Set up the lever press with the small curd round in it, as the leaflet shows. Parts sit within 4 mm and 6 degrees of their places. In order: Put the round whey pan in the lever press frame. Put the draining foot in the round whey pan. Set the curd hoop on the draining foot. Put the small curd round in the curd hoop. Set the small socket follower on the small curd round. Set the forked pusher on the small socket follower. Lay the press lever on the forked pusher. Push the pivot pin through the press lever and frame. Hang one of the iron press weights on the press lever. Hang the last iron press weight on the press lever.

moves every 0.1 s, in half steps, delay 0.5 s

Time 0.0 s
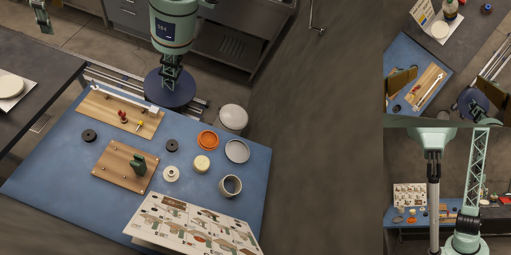C562 R392623417483597486483511598176e455450486

hold
R502502499
R507504494498502501500
R513510488496504501500
R524516481494506502500
R536524473490510501500
R547528468486512502500
R559528465484512501500
R568528462480512497500
R576528462479512493500
R583528462479512491500
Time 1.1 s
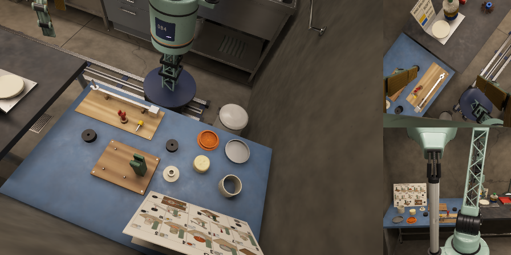C562 R395625415482597485485513598176e456450484

R588528465479512491500
R591526468480512489500
R594524471482510488500
R585520476484506488500
R568516485488504487500
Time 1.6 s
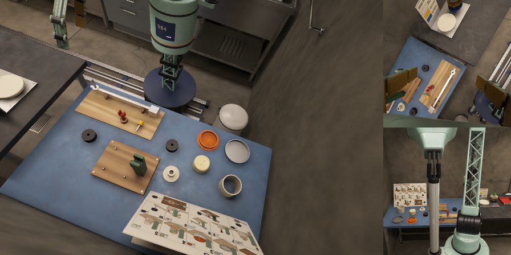C562 R408632407479594475496525597176e460451478

R547510489490504488500
R529506494
R514504498
hold
hold
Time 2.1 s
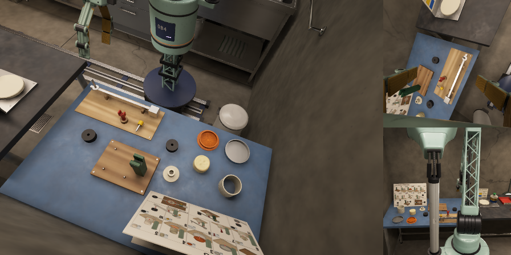C562 R431638398483590460510541590176e465452472

hold
R524508489498500494470
R552516477497502488500
R579528465498506486500
R595532461499506484500
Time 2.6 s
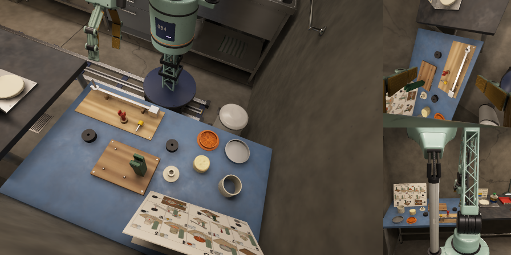C562 R438639397486589457513545588176e467453470

R604536456499506484500
R605536453499506482500
R606536455499506482500
R604536456499506482500
R604534458497506482500
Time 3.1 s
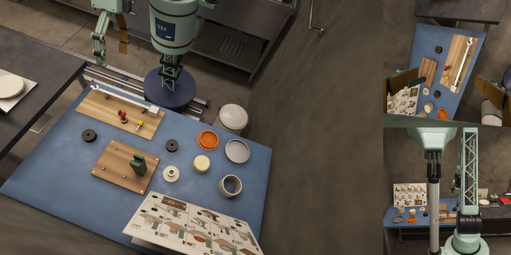C562 R447642393491589456518545588166e469455465

R604534456497506482500
R604534456499508482500
R604536456499508482500
R604534456499508482500
R604534456499508482500
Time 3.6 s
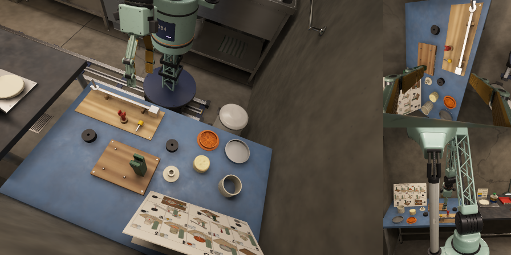C562 R474651381499590457531541586146e480461450

R603532454499510482500
R604534456499510482500
R602534456497510482500
R603534454497510482500
R604534456498512480500
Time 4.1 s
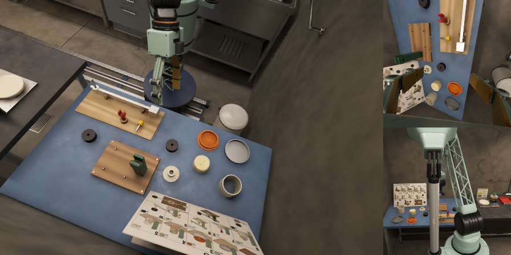C562 R501660369508590457543536583146e495470436

R604532456498512480500
R601534454498512480500
R603536454499512482500
R601536454498512480500
R602536456498512480500
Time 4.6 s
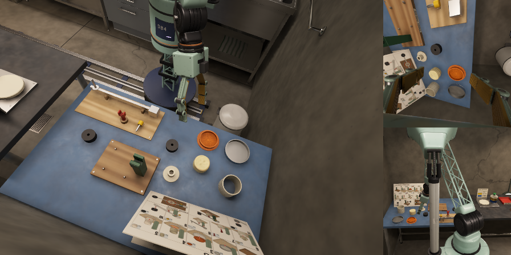C562 R525668359514589456555530578146e511480425

R599540455500514479500
R599542455500514479500
R594548457500514479500
R583554462501514481500
R560552470502512485500
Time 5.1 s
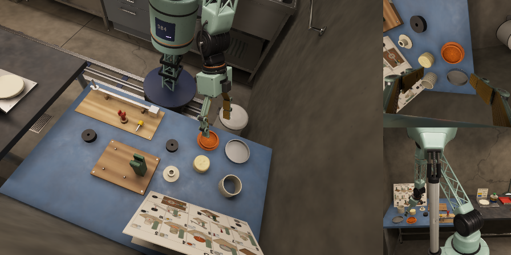C562 R554678346523586454570519569146e527492416

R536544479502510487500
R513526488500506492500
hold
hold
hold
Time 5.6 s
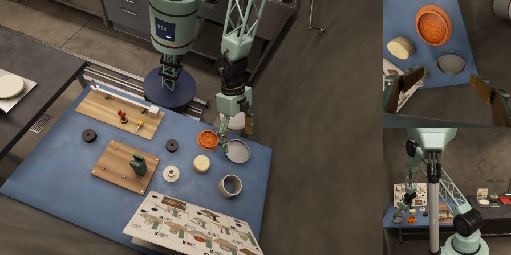C562 R579690334530582452580505559146e542507408

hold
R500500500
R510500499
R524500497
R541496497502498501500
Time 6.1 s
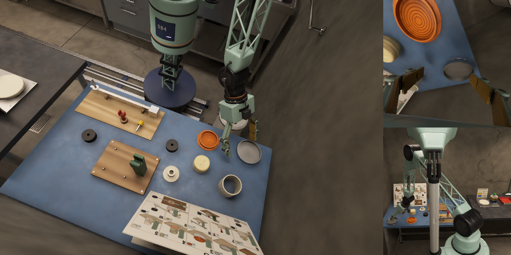C562 R584696332532581451583500555146e545514404

R549492496505494503500
R549498496505492505500
R545514496505494505500
R534534496503496503500
R522546496
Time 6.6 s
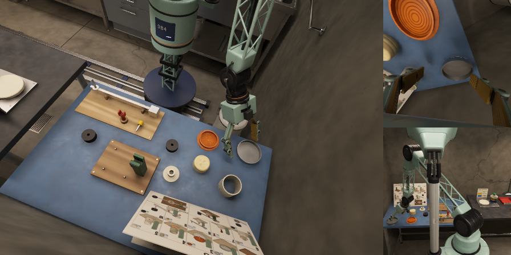C562 R587696331533581452583500556146e546514405

R509546495499498498500
R503536497
R499520498
R499508498
hold
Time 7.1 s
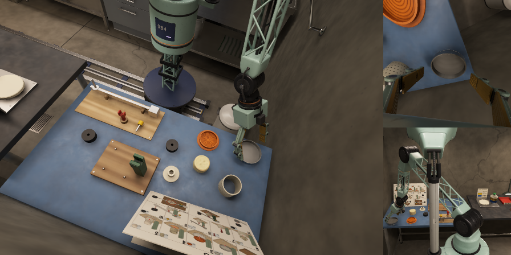C562 R598698330532584457580500559146e553517406

R500500500
R500500500500500500467
hold
hold
hold
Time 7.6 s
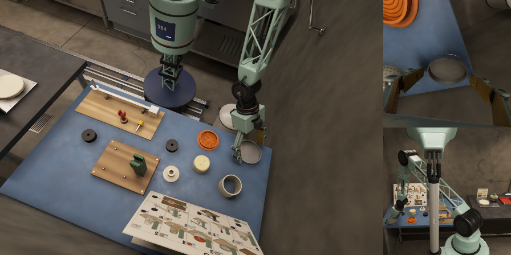C562 R599706329533584457580500560146e555524402

hold
hold
hold
hold
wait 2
R496480501
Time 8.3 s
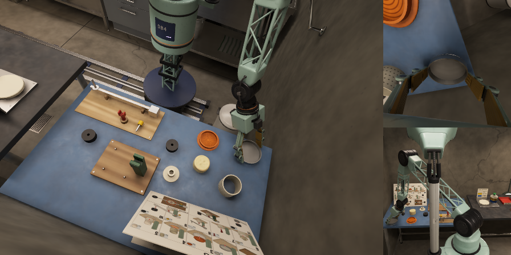C562 R599706329533584457580500560121e555524402

R486462502
R457448504500502500500
R427448506500506500500
R407454508502506499500
R394462509502508501500
R390472508502508501500
R390476508501508502500
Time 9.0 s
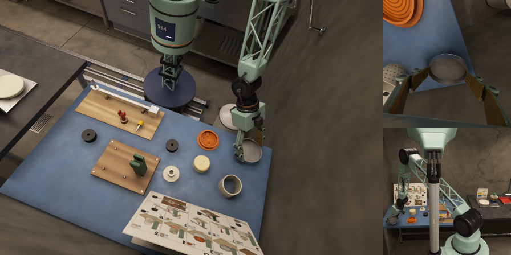C562 R597701330533584456580500560121e554521404

R389478505500510500500
R387484505501510502500
R387488503501510502500
R385490499501510502500
R385496497502512501500
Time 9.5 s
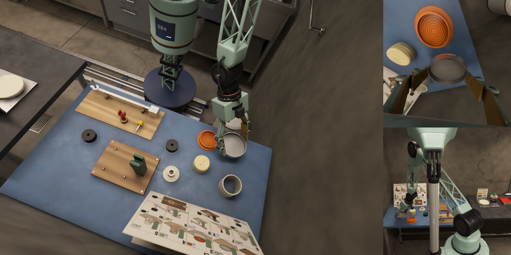C562 R571691332530584454584499555121e537509405

R387500497502512501500
R387500497501512502500
R386498495499512502500
R386496495499512502500
R386496495501512502500
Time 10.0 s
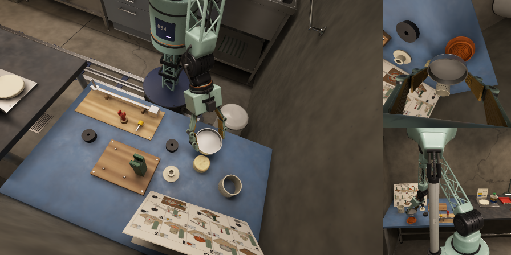C562 R542687333527583452588499547121e517503405

R386496495501512502500
R386496495501512502500
R386496493501510502500
R387496491501510502500
R388498486501512502500
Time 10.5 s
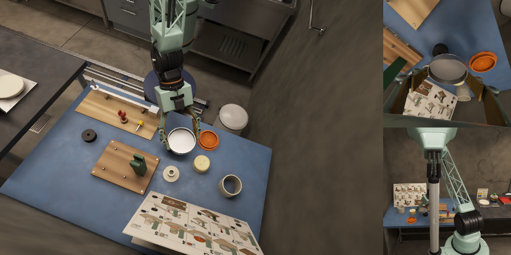C562 R515687332523583450592499540121e496502404

R387498484499512502500
R390498477499510502500
R394500470499510502500
R405504452501510502500
R422512437499510502500
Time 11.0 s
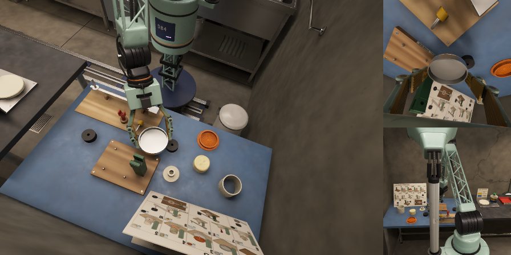C562 R482686330518584449595498530121e475502406

R451524431499508502500
R479534433497506503500
R499538452
R505534474
R504516491
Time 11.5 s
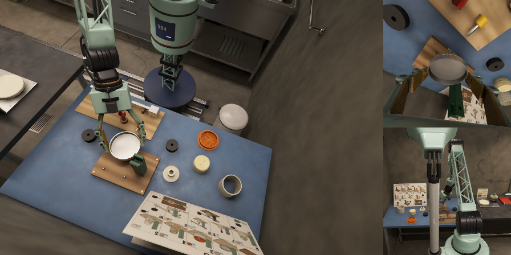C562 R455687322514584448597498523121e457505407

R504506499498502501500
hold
hold
R502506499502500499500
R502510501
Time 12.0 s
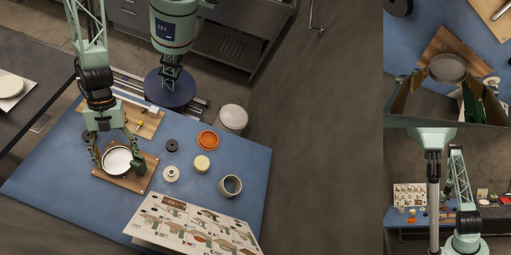C562 R451696310511584447598500520121e455516401

R501518502
R501520502
R500516500
R500512500
R501506502
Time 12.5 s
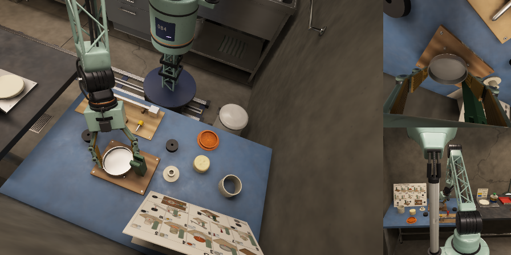C562 R451697310511584447598499519121e455517400

hold
hold
R500502500500500500516
hold
hold
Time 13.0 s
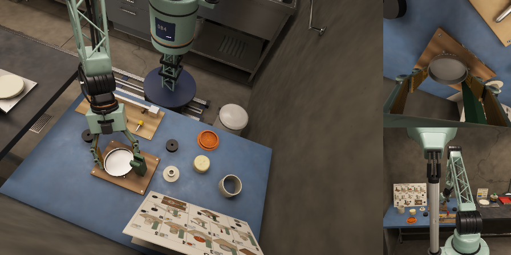C562 R451701310511584447598499519121e455520398

R500500500
R500496500
R503476503
R509456508500500500479
R528446525500498500500
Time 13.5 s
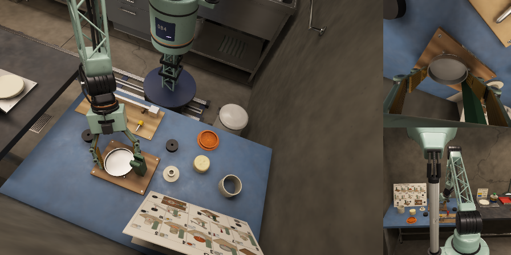C562 R451701310510584447598500519127e455521398

R549450542502494499500
R573464558502492499500
R588476562502492499500
R599488557502492499500
R605494549502492499500
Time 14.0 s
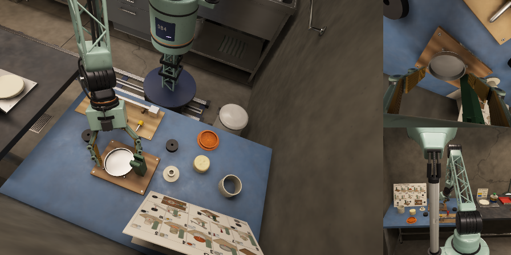C562 R452697311510584446598500519137e456517400

R611494539502490499500
R615496530504490499500
R613496526504488499500
R614494528504488499500
R611490531501490498500
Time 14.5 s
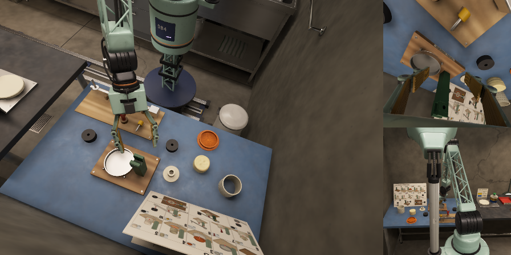C562 R473688326513584447597500524116e468505405

R610490537501490498500
R607492540501490498500
R608494538504488499500
R610500535502490499500
R611508531501490498500
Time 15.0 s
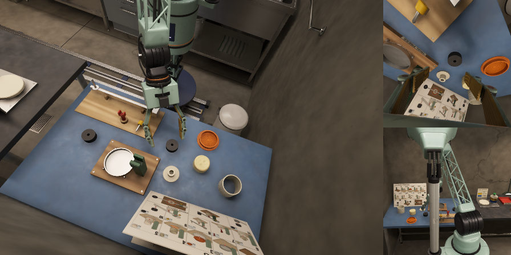C562 R502686334516585449595501532116e488500405

R605522524501492498500
R594534517501492498500
R569542509
R540542503501496498500
R514526498
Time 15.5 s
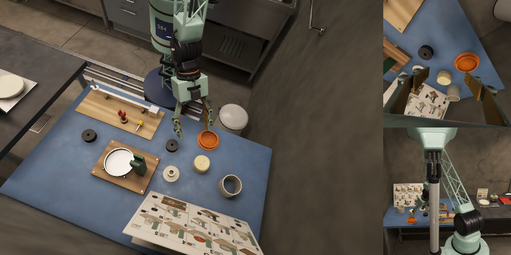C562 R531685343520585452592501539116e509497409

R504510499
hold
hold
R499512496
R500524492
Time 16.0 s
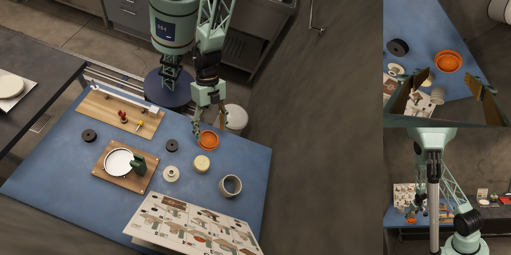C562 R549693346522586453590501543116e526504406

R501534489
R502536493
R501530496
R501522498
R499510498
